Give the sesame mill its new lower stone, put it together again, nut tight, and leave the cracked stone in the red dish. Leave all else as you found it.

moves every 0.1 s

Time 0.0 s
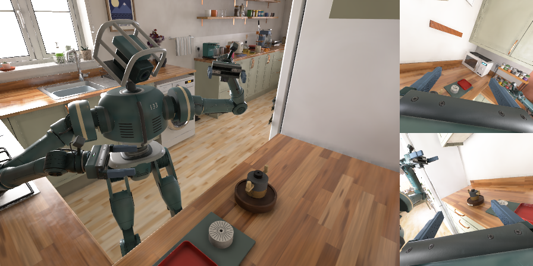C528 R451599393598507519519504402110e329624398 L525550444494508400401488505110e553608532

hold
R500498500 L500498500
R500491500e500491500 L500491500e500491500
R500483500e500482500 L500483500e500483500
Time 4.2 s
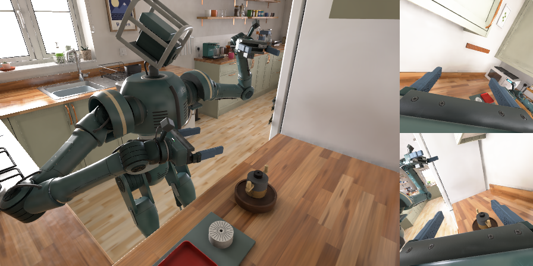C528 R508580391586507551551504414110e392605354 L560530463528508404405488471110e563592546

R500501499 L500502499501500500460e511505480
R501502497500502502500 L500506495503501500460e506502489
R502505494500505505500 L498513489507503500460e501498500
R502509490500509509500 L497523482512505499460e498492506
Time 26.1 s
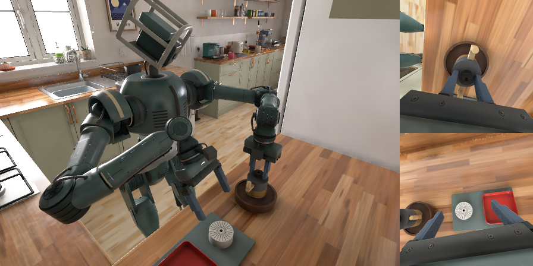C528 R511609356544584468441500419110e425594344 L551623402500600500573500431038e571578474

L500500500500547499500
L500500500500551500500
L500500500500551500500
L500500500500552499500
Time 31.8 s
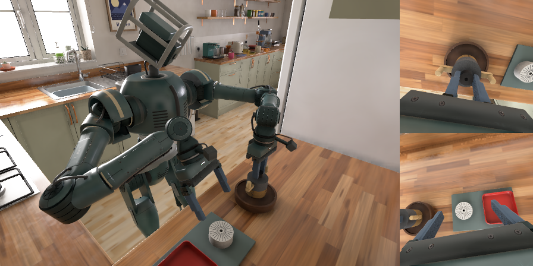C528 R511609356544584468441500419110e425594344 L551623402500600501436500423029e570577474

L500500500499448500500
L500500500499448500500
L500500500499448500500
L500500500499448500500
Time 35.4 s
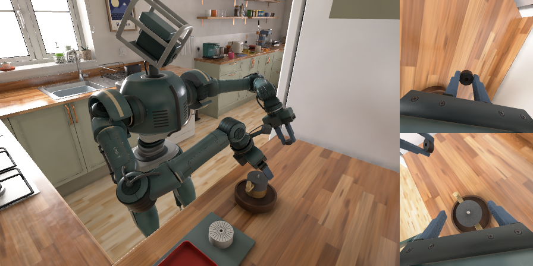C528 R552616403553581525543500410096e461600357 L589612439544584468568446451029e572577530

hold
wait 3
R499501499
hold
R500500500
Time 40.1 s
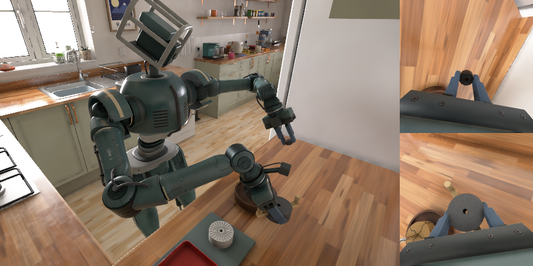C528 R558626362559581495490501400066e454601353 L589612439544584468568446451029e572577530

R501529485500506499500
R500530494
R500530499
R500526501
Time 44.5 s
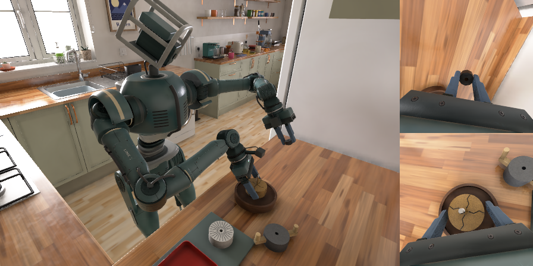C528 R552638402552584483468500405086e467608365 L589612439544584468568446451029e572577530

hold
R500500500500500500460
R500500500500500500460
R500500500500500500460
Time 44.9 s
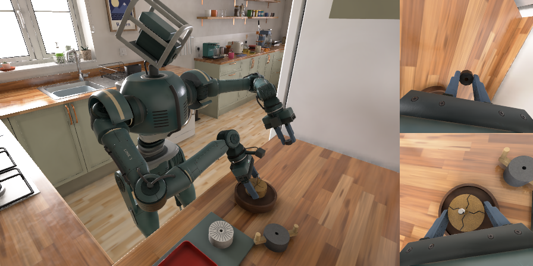C528 R553638402552584483468500405075e467608365 L589612439544584468568446451029e572577530

R500500500500500500460
R500500500500500500460
R500500500500500500490
R500500500500500500490
R500500500500500500490
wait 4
R500493500
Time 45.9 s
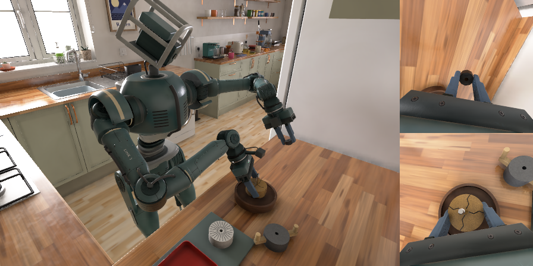C528 R553638402552584483468500405066e467608365 L589612439544584468568446451029e572577530

R500485500
R500473501
R500464501
R500460500
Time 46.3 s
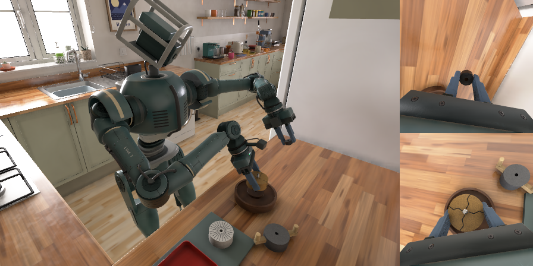C528 R553628402552584483468500405066e470603364 L589612439544584468568446451029e572577530

R499460499
R496466495
R491474490
R483487480
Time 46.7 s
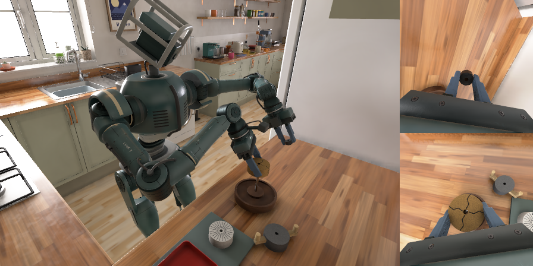C528 R551613400552584483468500405066e471596362 L589612439544584468568446451029e572577530

R476499470500501500500
R470507463500504500500
R467510461500506500500
R466510460500509500500
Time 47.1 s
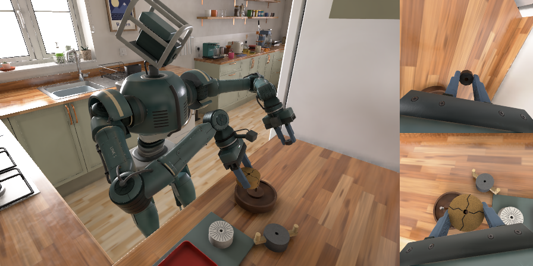C528 R538615385551584480464500407066e456598353 L589612439544584468568446451029e572577530

R466510459500512500500
R466511458500513500500
R466510458500513500500
R466510459500513500500
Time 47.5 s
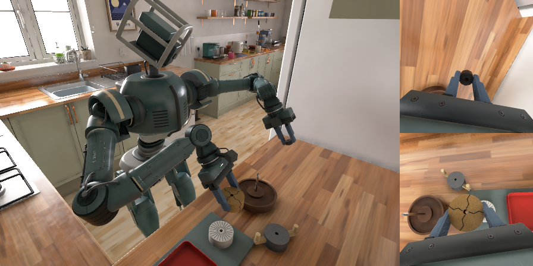C528 R523620367547584472447501415066e436601347 L589612439544584468568446451029e572577530

R466510459500514500500
R465510459500514501500
R465510459500513500500
R466512460499512500500
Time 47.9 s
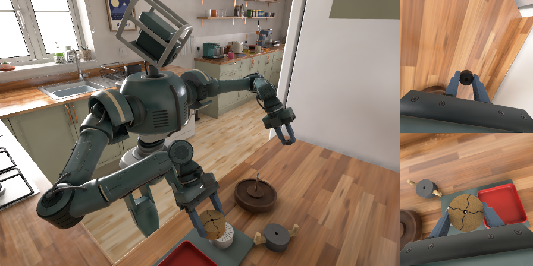C528 R508625349540584463431501428066e418600346 L589612439544584468568446451029e572577530

R468515462499510500500
R473517468500508500500
R478517475500505500500
R485513483
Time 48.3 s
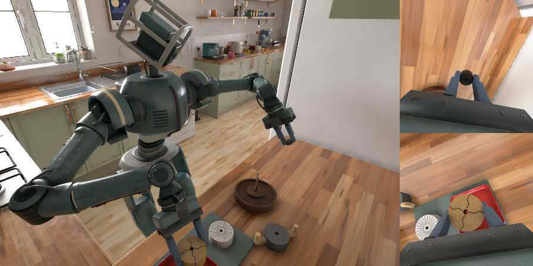C528 R496633334535584458423501437066e403598348 L589612439544584468568446451029e572577530

R492509491
R497504497
hold
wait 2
R500499500
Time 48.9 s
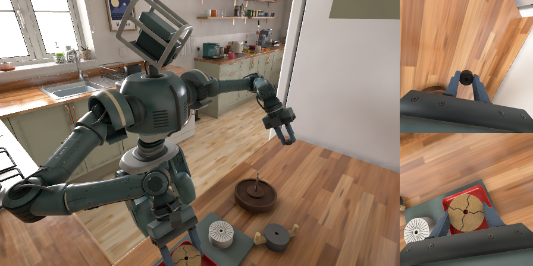C528 R493635332535584458422500437066e400598348 L589612439544584468568446451029e572577530

R500502500
R500507500
R500512500
R500517501
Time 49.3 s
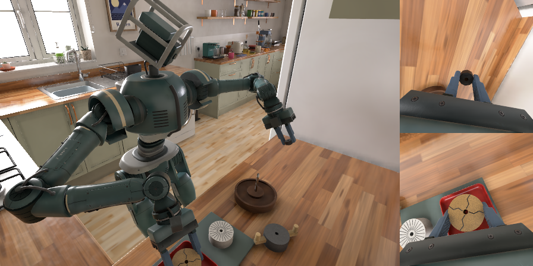C528 R494639332535584458422500437066e400599349 L589612439544584468568446451029e572577530

R499517501
R500512501
R500506500
hold
hold
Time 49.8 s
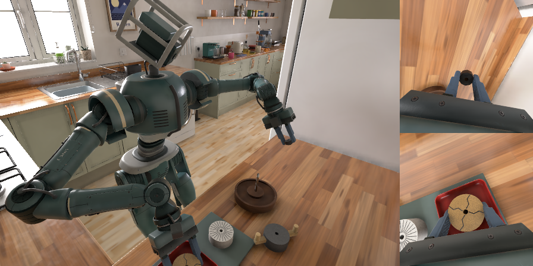C528 R494644332534584458422500437066e400601349 L589612439544584468568446451029e572577530

hold
R500499500500500500500
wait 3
R500500500500500500513
hold
hold
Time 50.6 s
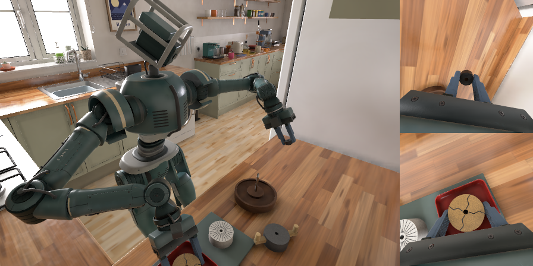C528 R494644332535584458422500437079e400601349 L589612439544584468568446451029e572577530

hold
R500498500
R499491500
R499481500
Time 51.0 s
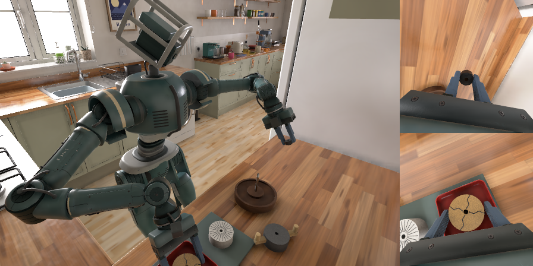C528 R493642332535584458422500437079e399600349 L589612439544584468568446451029e572577530

R500468501
R502461502
R506465506500497500500
R511476513500492500517
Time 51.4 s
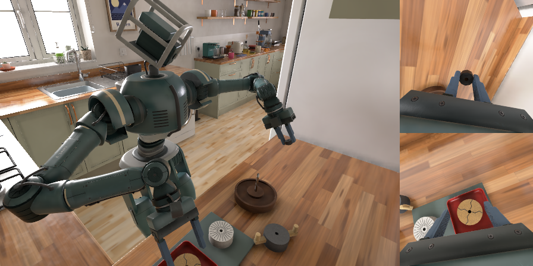C528 R494627333535584458424500436079e402597347 L589612439544584468568446451029e572577530

R518489520501488500500
R523500525501485500500
R526506529500483500500
R527508531500482500500
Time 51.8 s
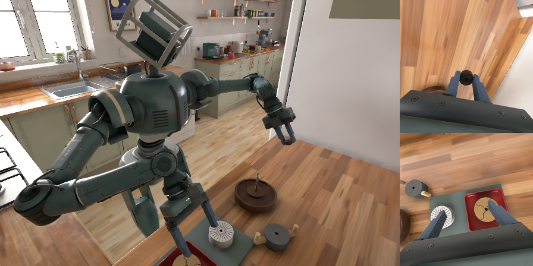C528 R504626343543584467439500421096e409599346 L589612439544584468568446451029e572577530

R527509531500482500500
R524508528500483500500
R521507524500486500500
R516505519500489499500
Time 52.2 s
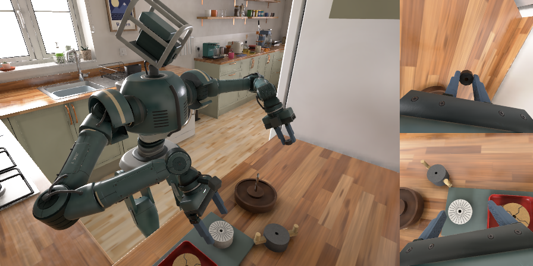C528 R514629356550584479461500408096e418603347 L589612439544584468568446451029e572577530

R510503513500492499500e507500500
R505502507500496500500
R502501502
hold
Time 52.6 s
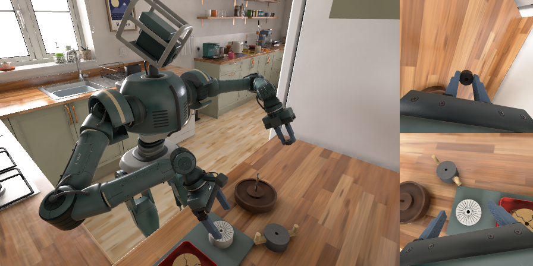C528 R518630359552584482468500405096e420603347 L589612439544584468568446451029e572577530

R500500500
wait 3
R501500500
hold
hold
R500507500
R500516500500500500490
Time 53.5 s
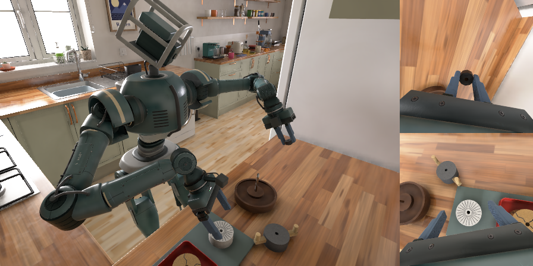C528 R518631359552584482468500405096e420604347 L589612439544584468568446451029e572577530

R500526500
R500531500
R499526501
R500516500
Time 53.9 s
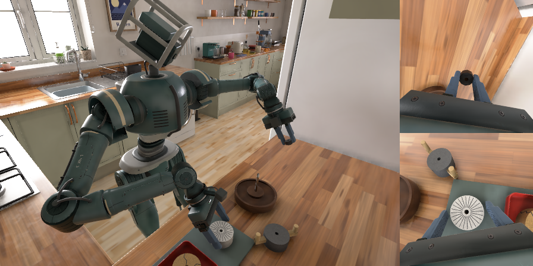C528 R518643360552584483468500405086e418608349 L589612439544584468568446451029e572577530

R500507500
hold
hold
R500500500500500500460
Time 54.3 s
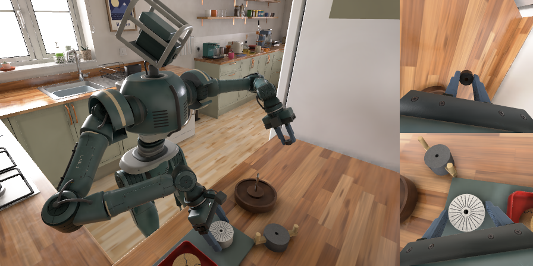C528 R518645360552584482468500405086e418609349 L589612439544584468568446451029e572577530

R500500500500500500460
R500500500500500500460
R500500500500500500460
R500500500500500500460
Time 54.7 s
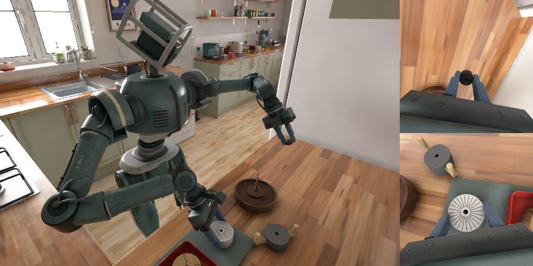C528 R518645360552584482468500405066e418609349 L589612439544584468568446451029e572577530

R500500500500500500490
R500500500500500500490
R500500500500500500490
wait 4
R500493500
R501484501
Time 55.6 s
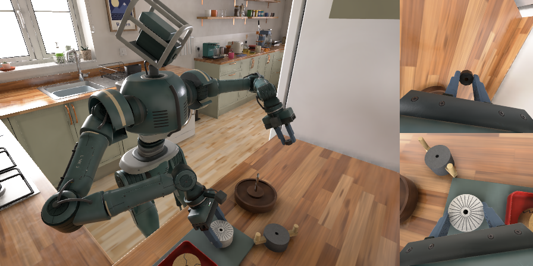C528 R518643360551584482468500405066e418609349 L589612439544584468568446451029e572577530

R505472506
R510465513
R518464521
R524468529
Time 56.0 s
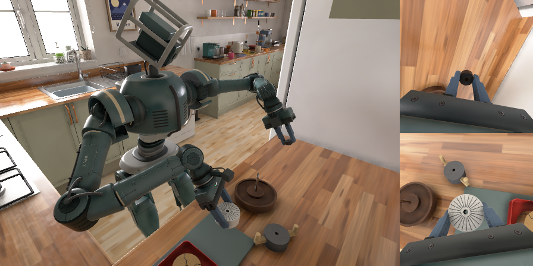C528 R524629367551584482468500405066e427606348 L589612439544584468568446451029e572577530

R528471534
R529472536
R530473537
R530476537
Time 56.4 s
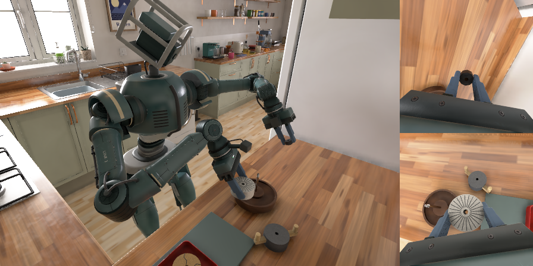C528 R537617382551584482468500405066e449602352 L589612439544584468568446451029e572577530

R531482538
R531488539
R527494535500499499500
R523500529
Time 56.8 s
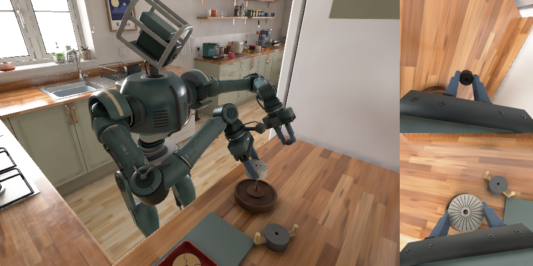C528 R549613398552584482468500405066e468598361 L589612439544584468568446451029e572577530

R515506519
R507509510
R502508503
R500505500
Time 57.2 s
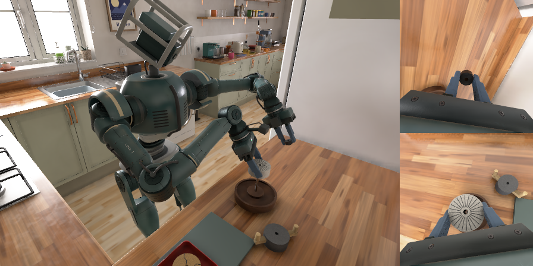C528 R553617402552584483468500405066e472599365 L589612439544584468568446451029e572577530

hold
R499500500
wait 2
R500499500
R500501500
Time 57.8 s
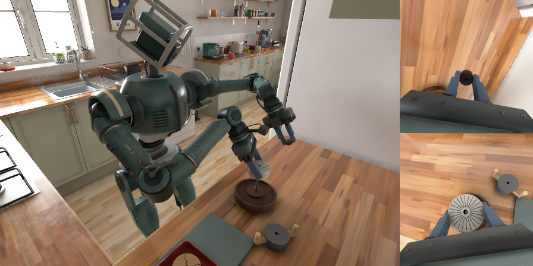C528 R552617402552584483468500405066e472599365 L589612439544584468568446451029e572577530

R500503501
R500504501
R500503500
R499504500
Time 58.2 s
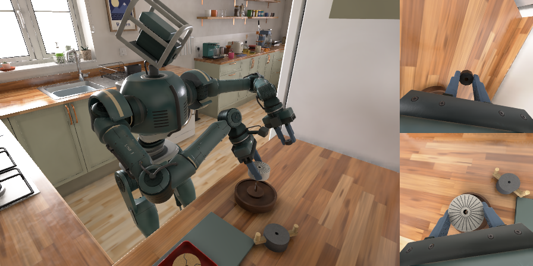C528 R553619402552584483468500405066e472600365 L589612439544584468568446451029e572577530

R499504500
R500504500
R500504500
R500504500
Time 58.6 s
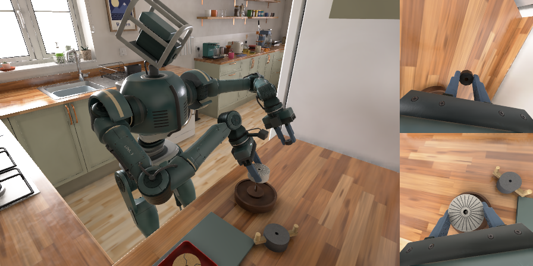C528 R553621402552584483468500405066e471602365 L589612439544584468568446451029e572577530

R499503500
hold
R500500500
hold
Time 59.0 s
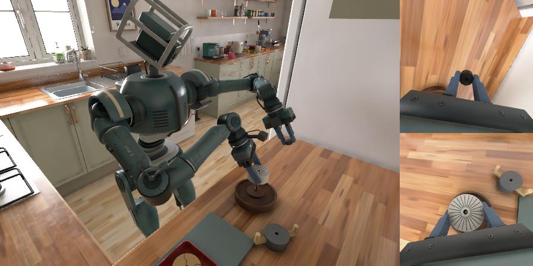C528 R553623402552584483468500405066e471602365 L589612439544584468568446451029e572577530

hold
R500504501
R499510501
R499518500
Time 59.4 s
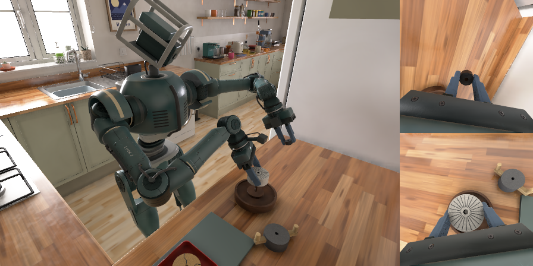C528 R553626402552584483468500405066e470603365 L589612439544584468568446451029e572577530

R500524500
R500526500
R499522500
R499515500
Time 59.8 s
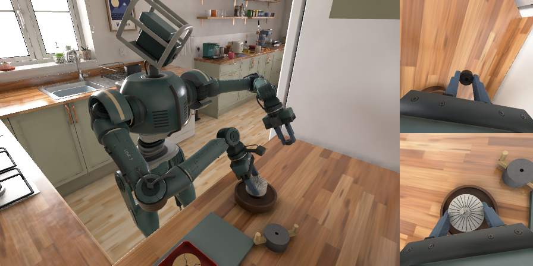C528 R553637402552584483468500405066e468608365 L589612439544584468568446451029e572577530

R500508500
R500503500
hold
hold
R500499500
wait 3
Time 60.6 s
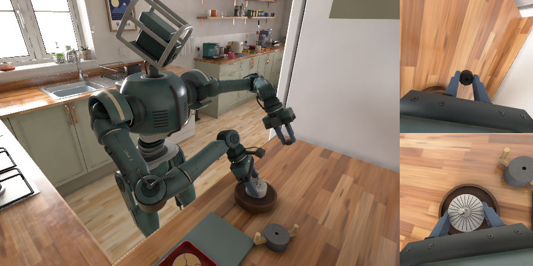C528 R553638402552584483468500405066e467609365 L589612439544584468568446451029e572577530

R500500500500500500518
hold
hold
hold
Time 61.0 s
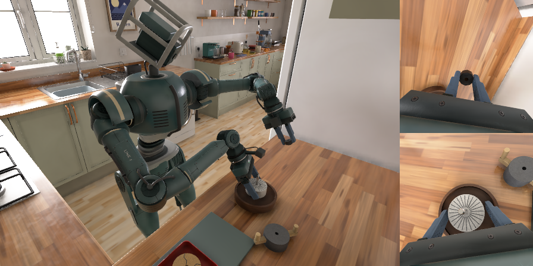C528 R553638402552584483468500405084e467609365 L589612439544584468568446451029e572577530

R500498500
R500491500
R500481500
R500468500
